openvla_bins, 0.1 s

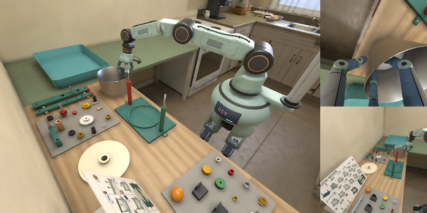R -240 -221 1106, -21 82 53, -71 24 -66, 36, tips 0 -26 147, 23 13 147, -23 13 147. Base. Camera 661, 7 -76 -64

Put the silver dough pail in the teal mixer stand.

127 132 132 128 128 127 65 128 128 128 128 128 128 128 128 128 128 128 128
